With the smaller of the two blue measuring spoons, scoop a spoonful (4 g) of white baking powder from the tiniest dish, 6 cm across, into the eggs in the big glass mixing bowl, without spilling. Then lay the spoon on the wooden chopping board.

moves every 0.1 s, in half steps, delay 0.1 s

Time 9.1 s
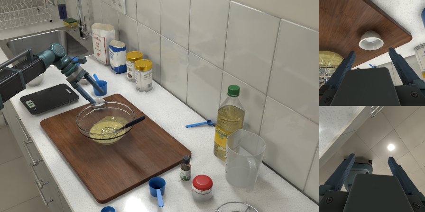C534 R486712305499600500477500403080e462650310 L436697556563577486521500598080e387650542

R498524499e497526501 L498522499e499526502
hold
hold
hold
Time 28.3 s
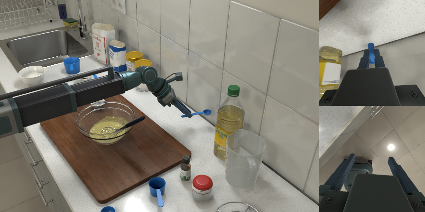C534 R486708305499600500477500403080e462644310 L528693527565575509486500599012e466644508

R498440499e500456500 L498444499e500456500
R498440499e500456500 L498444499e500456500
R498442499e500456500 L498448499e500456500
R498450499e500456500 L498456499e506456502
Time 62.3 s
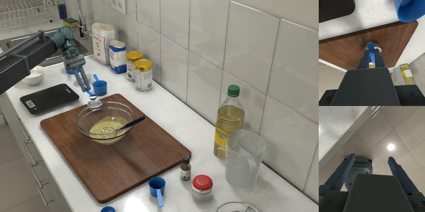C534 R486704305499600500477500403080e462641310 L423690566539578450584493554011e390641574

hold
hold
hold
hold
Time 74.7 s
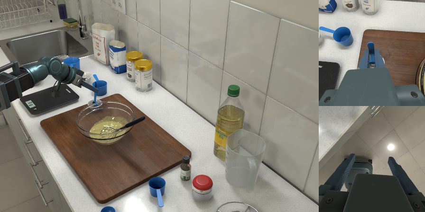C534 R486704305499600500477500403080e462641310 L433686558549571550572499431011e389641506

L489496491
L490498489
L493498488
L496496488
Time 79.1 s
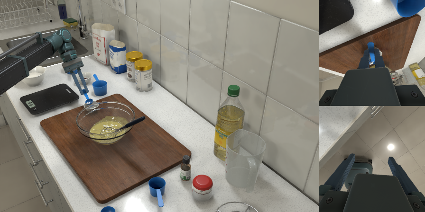C534 R486704305499600500477500403080e462641310 L420693564537582457588483544011e388641568

L485482490478472507500
L486482488480474506500
L491488492488484504500
hold
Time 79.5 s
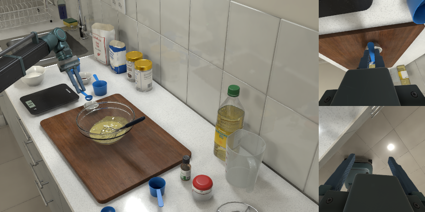C534 R486704305499600500477500403080e462641310 L418690562541578453579495561011e385641568

hold
hold
hold
hold
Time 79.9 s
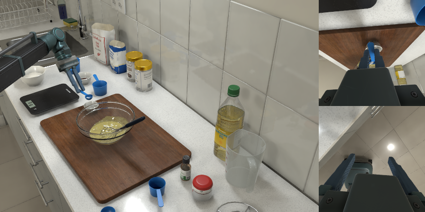C534 R486704305499600500477500403080e462641310 L418690562542577452578496563011e384641568

L512490489495500497500
L530480476490498493500
L547470464486496488500
L558460452481498485500
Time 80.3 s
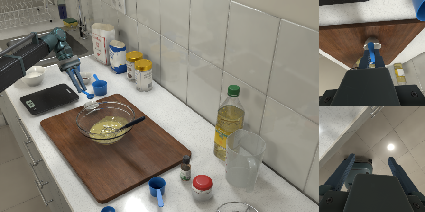C534 R486704305499600500477500403080e462641310 L421688560544575450577497563011e386641567

L566452436478500483500
L569448421477504480500
L566452410485512478500
L559460410496520473500
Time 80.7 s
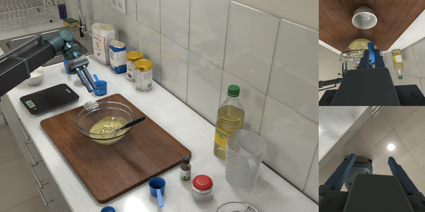C534 R486704305499600500477500403080e462641310 L435679546552561440577498563011e394641561

L546472427510526466500
L535484451524528460500
L526490474530526458500
L523492491532522459500
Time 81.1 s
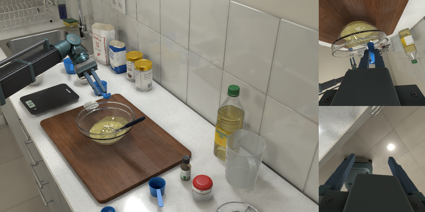C534 R486704305499600500477500403080e462641310 L446674531553552433584474547011e402641550

L520494499534522460500
L518494502535522458500
L516494505536522459500
L514494504536524459500
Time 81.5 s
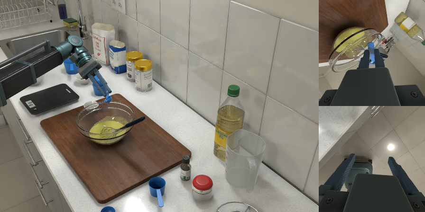C534 R486704305499600500477500403080e462641310 L452673530559551437575436518011e403641547

L512494500537524462500
L511494498537524462500
L511492495537526462500
L509492494536526464500
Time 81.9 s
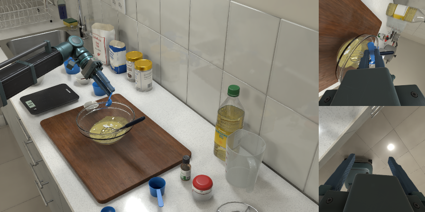C534 R486704305499600500477500403080e462641310 L455673530562550440553416485011e404641546

L508492491536526464500
L507490490537528462500
L503488488534528463500
L500486486532528461500
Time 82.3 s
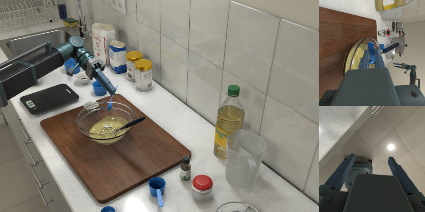C534 R486704305499600500477500403080e462641310 L457672529564548440526413457011e405641545

L498484484534528460500
L497480483532526459500
L492474483529526457500
L488468485527526455500
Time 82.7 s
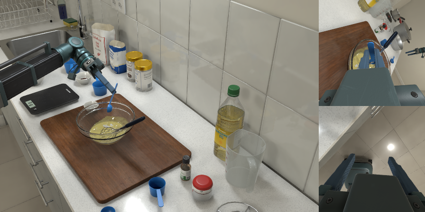C534 R486704305499600500477500403080e462641310 L457668526565543437484427434011e404641543

L486460488524524453500
L482452488520522451500
L478442490516518446500
L477432492513514444500
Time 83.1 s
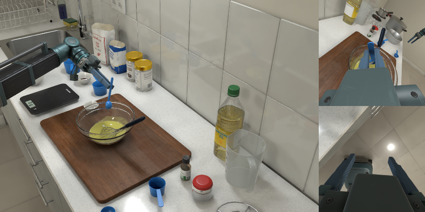C534 R486704305499600500477500403080e462641310 L454660523567530432449451429011e400641544

L474422495506510444500
L474416495501508443500
L475418498501506448500
L478426500499504454500
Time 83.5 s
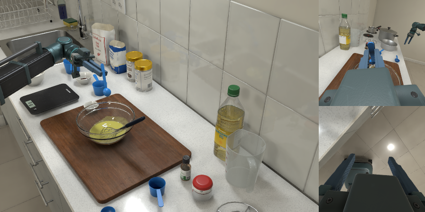C534 R486704305499600500477500403080e462641310 L449644522569504428430481432011e395641545

L483440501497502465500
L486456500498500475500
L491474499
hold
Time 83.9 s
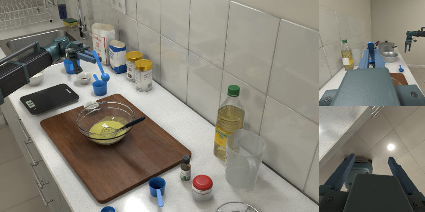C534 R486704305499600500477500403080e462641310 L446633523567487427426497432011e394641545

L497496498500500500500
hold
hold
hold
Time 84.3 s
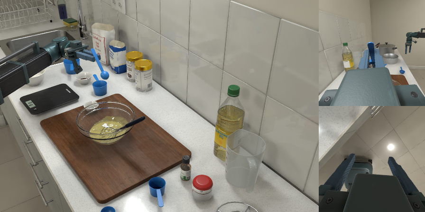C534 R486704305499600500477500403080e462641310 L446633522567487427426497432011e393641545

L505504503496500509500
L513512509489500521500
L519520515482500534500
L524528518476500544500
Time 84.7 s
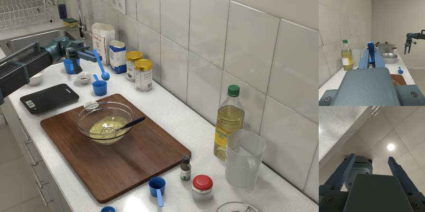C534 R486704305499600500477500403080e462641310 L448635524568490428427485433011e395641547

L531536523471498555500
L535542527467494562500
L533544529464492565500
L532546528464490565500
